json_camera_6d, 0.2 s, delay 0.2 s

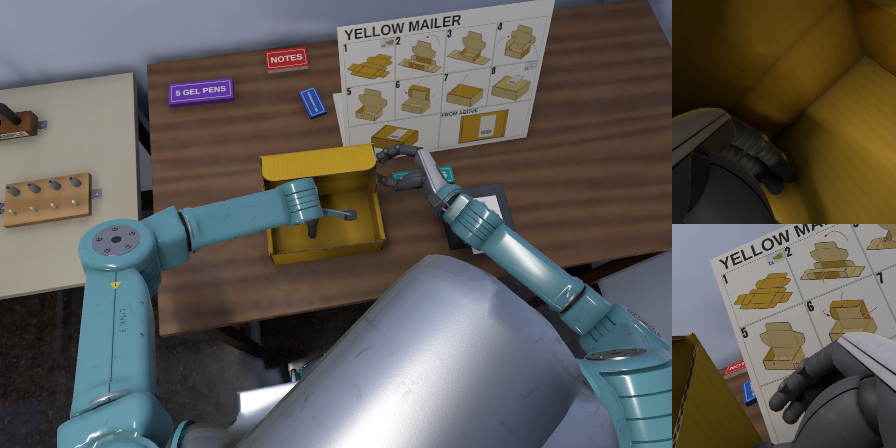R 90 -110 923, -88 -5 48, 23 -92 33, 27, tips 15 27 124, 21 70 126, 4 69 125. L -53 -3 990, 4 60 80, 14 79 -60, 40, tips 15 -20 125, 21 -74 125, 4 -75 126. Base. Camera 1736, 1 -34 -94
{"right": {"position": [0.090, -0.110, 0.923], "rotation": [-0.419, -0.397, -0.817, 0.231, -0.916, 0.327], "gripper": 0.027, "thumb": [0.015, 0.027, 0.124], "index": [0.021, 0.070, 0.126], "middle": [0.004, 0.069, 0.125]}, "left": {"position": [-0.053, -0.003, 0.990], "rotation": [0.990, -0.134, 0.053, 0.139, 0.789, -0.599], "gripper": 0.040, "thumb": [0.015, -0.020, 0.125], "index": [0.021, -0.074, 0.125], "middle": [0.004, -0.075, 0.126]}, "base": [0.000, 0.000, 0.000]}

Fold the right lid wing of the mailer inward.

{"right": {"position": [0.047, -0.109, 0.923], "rotation": [-0.426, -0.291, -0.857, -0.043, -0.939, 0.340], "gripper": 0.034, "thumb": [0.017, 0.020, 0.125], "index": [0.021, 0.070, 0.126], "middle": [0.004, 0.070, 0.125]}, "left": {"position": [-0.054, 0.003, 1.001], "rotation": [0.990, -0.132, 0.057, 0.138, 0.772, -0.620], "gripper": 0.055, "thumb": [0.015, -0.020, 0.125], "index": [0.023, -0.098, 0.125], "middle": [0.003, -0.083, 0.128]}, "base": [0.000, 0.000, 0.000]}
